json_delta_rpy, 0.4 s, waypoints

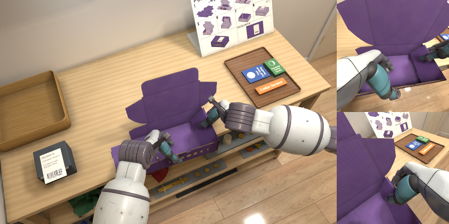R 752 -41 859, 26 50 -82, 55 -78 -30, 42, tips 25 30 155, 29 90 155, 6 95 155. L 695 125 841, -27 -53 -80, -95 -2 33, 70, tips 20 -11 153, 30 -103 154, 7 -101 153. Base. Camera 272 272 1808, 51 -17 -84, -39 -92 -5

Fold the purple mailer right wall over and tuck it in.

{"right": {"position": {"x": -1.1, "y": 3.6, "z": -5.7}, "rotation": {"roll": -2.7, "pitch": -3.1, "yaw": -12.7}, "grip": 0.19, "thumb": {"thumb_x": -1.3, "thumb_y": 12.6, "thumb_z": -2.2}, "index": {"index_x": 0.0, "index_y": -8.1, "index_z": -1.1}, "middle": {"middle_x": 0.0, "middle_y": -1.5, "middle_z": 0.0}}, "left": {"position": {"x": -1.8, "y": -0.9, "z": -7.0}, "rotation": {"roll": 0.0, "pitch": 1.3, "yaw": 0.1}, "grip": 0.57, "thumb": {"thumb_x": 0.5, "thumb_y": -3.6, "thumb_z": 0.3}, "index": {"index_x": 0.0, "index_y": 0.0, "index_z": -0.1}, "middle": {"middle_x": -0.9, "middle_y": -2.1, "middle_z": 1.8}}, "base": {"forward": 0.1, "left": 0.0, "turn_left": 0.0}}
